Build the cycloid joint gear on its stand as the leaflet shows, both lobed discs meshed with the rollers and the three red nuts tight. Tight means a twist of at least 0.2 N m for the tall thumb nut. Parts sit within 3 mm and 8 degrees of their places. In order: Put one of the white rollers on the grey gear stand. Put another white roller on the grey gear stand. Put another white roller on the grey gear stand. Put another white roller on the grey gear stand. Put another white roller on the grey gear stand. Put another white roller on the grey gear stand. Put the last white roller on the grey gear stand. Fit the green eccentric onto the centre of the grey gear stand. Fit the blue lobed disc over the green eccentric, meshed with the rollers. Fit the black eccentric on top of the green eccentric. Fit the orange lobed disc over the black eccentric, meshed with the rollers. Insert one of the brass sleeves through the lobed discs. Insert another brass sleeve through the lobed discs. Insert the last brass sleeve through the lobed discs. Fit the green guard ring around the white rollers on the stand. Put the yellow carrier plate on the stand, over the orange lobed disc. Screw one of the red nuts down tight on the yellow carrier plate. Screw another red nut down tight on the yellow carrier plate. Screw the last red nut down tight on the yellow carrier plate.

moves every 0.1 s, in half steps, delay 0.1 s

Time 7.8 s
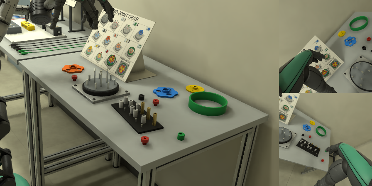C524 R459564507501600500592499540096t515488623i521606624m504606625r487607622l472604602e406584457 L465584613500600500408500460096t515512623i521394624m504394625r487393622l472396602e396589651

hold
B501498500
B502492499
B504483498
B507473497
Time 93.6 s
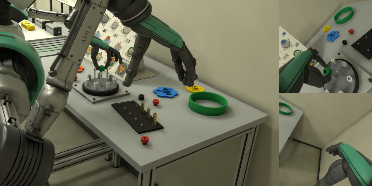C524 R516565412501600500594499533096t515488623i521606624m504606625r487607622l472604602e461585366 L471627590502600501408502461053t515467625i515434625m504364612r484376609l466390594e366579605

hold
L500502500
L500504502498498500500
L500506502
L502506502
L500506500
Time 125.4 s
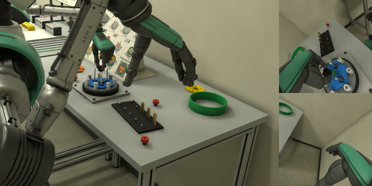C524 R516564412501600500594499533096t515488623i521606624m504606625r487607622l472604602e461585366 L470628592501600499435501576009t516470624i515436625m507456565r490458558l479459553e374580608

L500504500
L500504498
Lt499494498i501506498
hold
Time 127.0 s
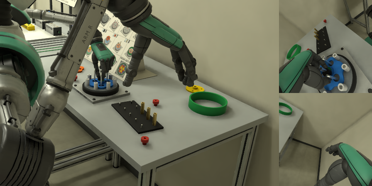C524 R516564412501600500594499533096t515488623i521606624m504606625r487607622l472604602e461585366 L470638592501600499435501576009t514470624i515436625m506456565r490458558l479459553e375580608

hold
Lt501494499i500504499
Lt500498499i500502500
Lt499501500i500499500
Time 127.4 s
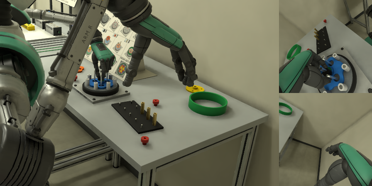C524 R516564412501600500594499533096t515488623i521606624m504606625r487607622l472604602e461585366 L470638592501600499435501576011t515471624i515435625m506456565r490458558l479459553e375580608

Lt499502500
Lt499502500i500498500
Lt500503500i500498500
Lt500505500i500495500m500500501r500500501l500500501
L500500500m500501505r500502503l500502503
Lt501503500m500500506r500503504l501502503
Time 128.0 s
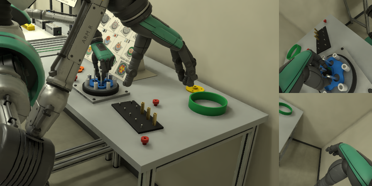C524 R516564412501600500594499533096t515488623i521606624m504606625r487607622l472604602e461585366 L470638592501600499435501576017t514476624i515431625m506456565r490458559l478459553e375580608

Lt501502500i500498500m500500506r500502504l501502503
L500494500m500500502l501501502
L500468500m500500503r500500503l500500502
L497440505500498500500m500500504r500500503
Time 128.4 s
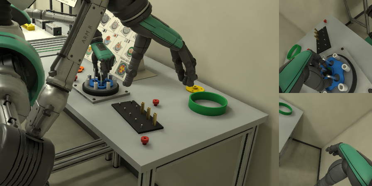C524 R516564412501600500594499533096t515488623i521606624m504606625r487607622l472604602e461585366 L470638592500600499435501576021t515478624i515428625m507457571r490461563l479462557e375580608

L484436525500484500500m500500503l500500501
L467454548500468500500r500499501l500500501e449492486
L453484570500454500500l500500501e431496475
L444510582500448500500e428498469
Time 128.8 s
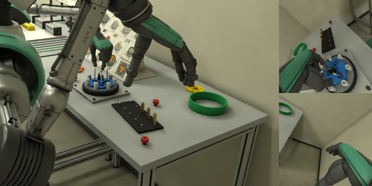C524 R516565411501600500594499533096t515488623i521606624m504606625r487607622l472604602e461585366 L466627598501600500425501566021t515478624i515428625m507457574r491460566l479462558e366579605

L441526586498444500500
L443528586500444500500l500500501
L443528586500444502500
L443526586500444502500
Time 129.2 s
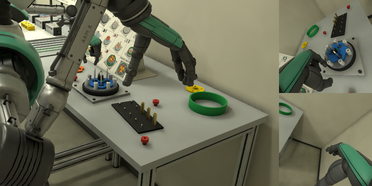C524 R516564412501600500594499533096t515488623i521606624m504606625r487607622l472604602e461585366 L454632616501600499405501532021t515478624i515428625m507457574r491460566l479461559e353577598

L443526586500444502500
L443528586502444502500
L443528586502444502500e476492479
L443526586502444500500
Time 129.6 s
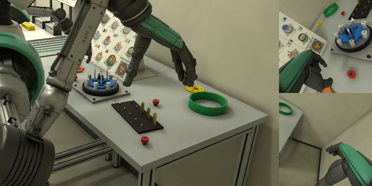C524 R516564412501600500594499533096t515488623i521606624m504606625r487607622l472604602e461585366 L442637633500600499400500493021t515478624i515428625m507457574r491460566l479461560e347575593

L448524579500448500500
L453522570500454500500
L472514543502472502500
L488504516502488502500
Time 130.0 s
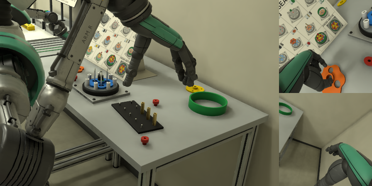C524 R516564412501600500594499533096t515488623i521606624m504606625r487607622l472604602e461585366 L432642648500600499409500459021t515478624i515428625m507457574r491460566l479461560e345573591

hold
hold
L502500500
hold
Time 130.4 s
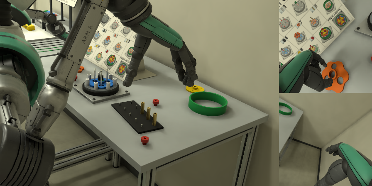C524 R516565412501600500594499533096t515488623i521606624m504606625r487607622l472604602e461585366 L431642649500600500410500457021t515478624i515428625m507457574r491460566l479461560e345572591

L500510500t500505500i500496500
L500530500
L500540500
L500538500
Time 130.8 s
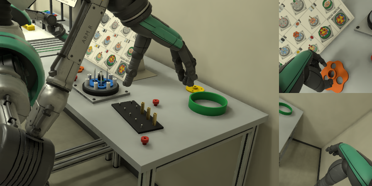C524 R516564412501600500594499533096t515488623i521606624m504606625r487607622l472604602e461585366 L431646649500600500410500457026t515482624i515425625m507457574r491460566l479461560e346573592

L500524500
hold
hold
hold
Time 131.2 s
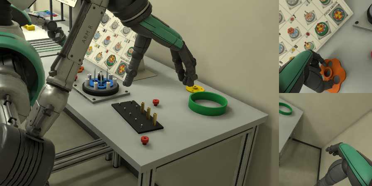C524 R516564412501600500594499533096t515488623i521606624m504606625r487607622l472604602e461585366 L432650649500600500410500457028t515483624i515424625m507457574r491460566l479461560e347573593

Li500499501
Lt500494500i500504500
hold
L500502500i500505500
Lt500496500i500504500
Lt500496500i500504500
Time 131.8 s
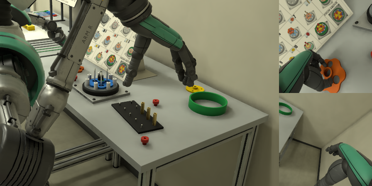C524 R516564412501600500594499533096t515488623i521606624m504606625r487607622l472604602e461585366 L432650649500600500410500457021t515478624i515428625m507457574r491460566l479461560e347573593

Lt500501500i500505500
Li500505500
Lt500499500i500501500
Lt500493499i500504499m500500499l500499499
Lt501488498i501508498m500500497r500500497l501500498
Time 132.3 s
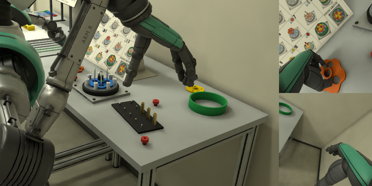C524 R516565412501600500594499533096t515488623i521606624m504606625r487607622l472604602e461585366 L432650649500600500410500457019t515478625i515431625m507457574r491460566l478461559e347573593

Li501509498l501499497
Li501509498m500500497
Lm500500497r499500497l501500497
Lm500500497l500500498
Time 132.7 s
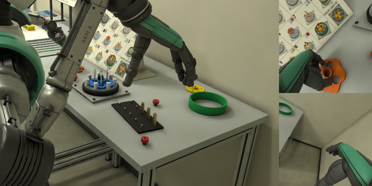C524 R516565412501600500594499533096t515488623i521606624m504606625r487607622l472604602e461585366 L432650649500600500410500457017t515476624i515432625m507457570r490460562l479460556e347573593

L500490500t500490498m500500497r500500497l500500498
L502470500m500500497r500499497l500500498
L514450484500494500500
L531440454500484500500t501493499i501506499m500500497r500499498l500499498e486484486
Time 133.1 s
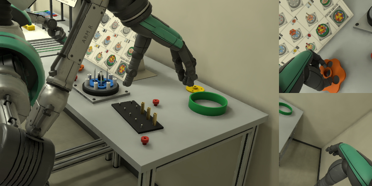C524 R516564412501600500594499533096t515488623i521606624m504606625r487607622l472604602e461585366 L432645648500600500410500456017t515476624i515432625m507457567r490459559l479461554e346572592

L547442428500474500500t501492499i501507499r500499498
L555446416500468500500t501491498i501508498m500499498
L559456412500466500500i501510498m500499498r500499499l500499499
L561458413500466500500t501491498
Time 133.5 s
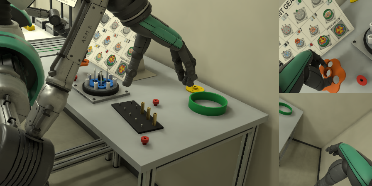C524 R516565411501600500594499533096t515488623i521606624m504606625r487607622l472604602e461585366 L443634632500600500421500439017t515476624i515432625m507456564r490458557l478459552e345568591

L561458413500466500500m500499499r499499499l500499499
L561458411498466500500e547524541
L560458409498466498500
L561458411500466500500
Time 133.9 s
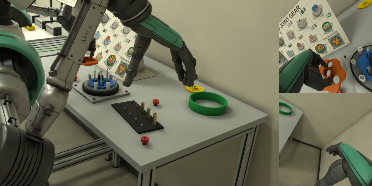C524 R516565412501600500594499533096t515488623i521606624m504606625r487607622l472604602e461585366 L455626614500600500438500422018t515476624i515432626m507455563r490457556l478458551e354572598

L561460411500466500500
L562464409498466500500
L554480420498470500500
L541504439498478502500
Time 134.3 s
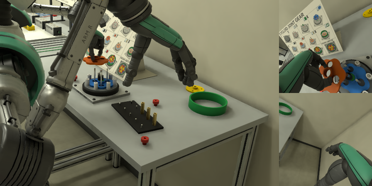C524 R516564412501600500594499533096t515488623i521606624m504606625r487607622l472604602e461585366 L467619597501600500457501410018t515476624i515432626m507455563r490457556l478458551e378579609

L524522462498486502500
L511528482
L503520495
L498510500
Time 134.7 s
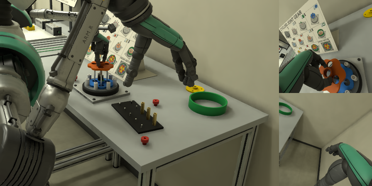C524 R516564412501600500594499533096t515488623i521606624m504606625r487607622l472604602e461585366 L471624592500600500463500407018t515476624i515432626m507455563r490457556l478458551e387583610

L498502500500500500500
hold
hold
L502504500502500500500
L502508498
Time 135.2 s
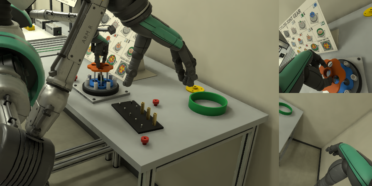C524 R516565412501600500594499533096t515488623i521606624m504606625r487607622l472604602e461585366 L471624592500600500463500407018t515476624i515432626m507455563r490457556l478458551e387583610

L502518498
L500524500
L500528500
L500526500
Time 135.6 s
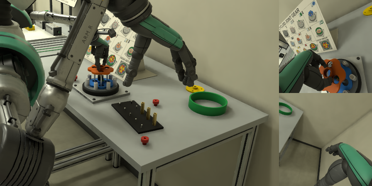C524 R516565412501600500594499533096t515488623i521606624m504606625r487607622l472604602e461585366 L471628592500600501463501407018t515476624i515432626m507455563r490457556l478458551e387584610

L500520500
L500512500
L500504500
hold
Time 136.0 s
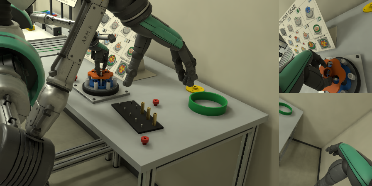C524 R516564412501600500594499533096t515488623i521606624m504606625r487607622l472604602e461585366 L471632592500600501463501407018t515476624i515432626m507455563r490457556l478458551e387585610

hold
L500500500
L500504498
L500506498
hold
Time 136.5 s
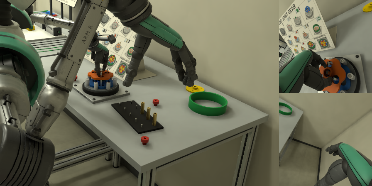C524 R516564412501600500594499533096t515488623i521606624m504606625r487607622l472604602e461585366 L471633592500600501463501407018t515476624i515432626m507455563r490457556l478458551e387585610

L500504500
L500504500
hold
hold
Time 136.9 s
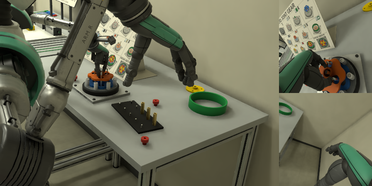C524 R516564412501600500594499533096t515488623i521606624m504606625r487607622l472604602e461585366 L471633592500600501463501407018t515476624i515432626m507455563r490457556l478458551e387585610

hold
L498502500500502498500
hold
L498504500
L500504500
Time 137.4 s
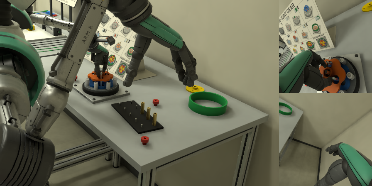C524 R516564412501600500594499533096t515488623i521606624m504606625r487607622l472604602e461585366 L471634592501600501462501407018t515476624i515432626m507455563r490457556l478458551e386585610

L500504500
L500504500
L500504500
L500504500
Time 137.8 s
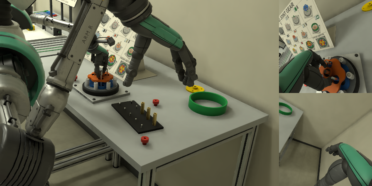C524 R516565412501600500594499533096t515488623i521606624m504606625r487607622l472604602e461585366 L471635592501600501462501407018t515476624i515432626m507455563r490457556l478458551e386585610

hold
hold
hold
L500506500
L498510500
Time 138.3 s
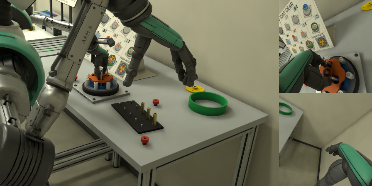C524 R516564412501600500594499533096t515488623i521606624m504606625r487607622l472604602e461585366 L471636592501600501462501407018t515476624i515432626m507455563r490457556l478458551e386585610

L498510500
hold
hold
L500502500t500495499i500505499
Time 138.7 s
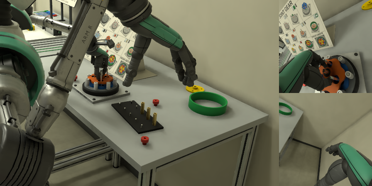C524 R516565412501600500594499533096t515488623i521606624m504606625r487607622l472604602e461585366 L471637592501600501462501407019t515477624i515431626m507455563r490457556l478458551e386585610

Lt500501500i500501500
Li500499500
Lt500502500i500498500
Lt500502500i500498500
Lt500503500i500497500
Lt500507500i500492500m500501504r500500503l501502502
Lt500508500i500492500m500501506r500501504l501502503
Lt500507500i500493500m500500506r501503504l501502506
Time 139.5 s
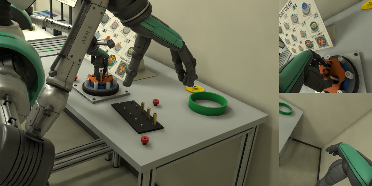C524 R516565412501600500594499533096t515488623i521606624m504606625r487607622l472604602e461585366 L471637592501600501462501407027t515482624i515424625m507456566r490458559l478460553e386585610

Lt500505500m500500506r500501505
L500482500m500501505r500501505
L500448500t500501500i500500499m499501504r500500505l500500503
L514432484502512500500t500494500i500504500r500500502l500500502
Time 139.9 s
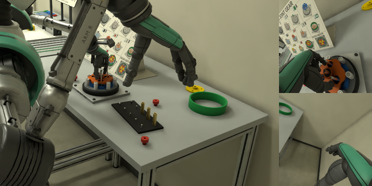C524 R516565412501600500594499533096t515488623i521606624m504606625r487607622l472604602e461585366 L471633592501600501462501407033t515486624i515421625m506457573r490460565l479461558e386585610

L537444456500532500500t501489499i501509499m500500498r500499499l500500499
L560472432500552500500t500499500i500501500m500500501r500500501l500500501e551506502
L572498422500562500500t500502500i500499500e561510498
L576512417500566500500m500500502
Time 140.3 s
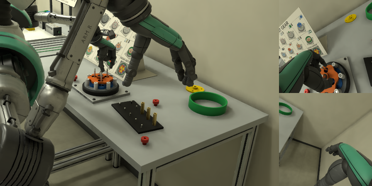C524 R516564412501600500594499533096t515488623i521606624m504606625r487607622l472604602e461585366 L481626581501600501436501423026t515482624i515425625m506457574r490460566l478461559e395586610

L577518413500568500500
L575518413500568500500
L575518413498568500500
L575516415498568498500
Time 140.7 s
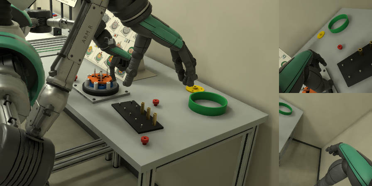C524 R516564412501600500594499533096t515488623i521606624m504606625r487607622l472604602e461585366 L497629563499600501408500461028t515483624i515424625m506457574r490460566l478461560e409591608

L575518415498568498500e567516477
L574518417500564498500e569514475
L570516422500560498500e568512471
L551512441498546498500
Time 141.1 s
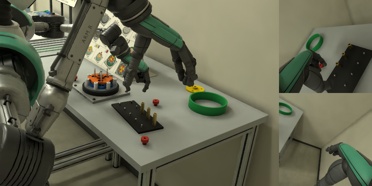C524 R516565412501600500594499533096t515488623i521606624m504606625r487607622l472604602e461585366 L512633547499600501400499505028t515483624i515424625m506457574r490460566l478461560e423594603

L525506470498524498500
hold
hold
hold
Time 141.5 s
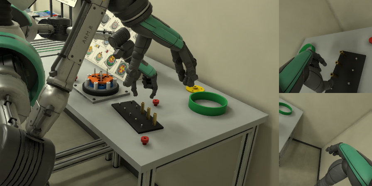C524 R516564412501600500594499533096t515488623i521606624m504606625r487607622l472604602e461585366 L515634543500600500401500516028t515483624i515424625m506457574r490460566l478461560e426594601

hold
L502522500t500497500i500502500
L500544502t500495500i500508500
L500550500t500495500i500509500
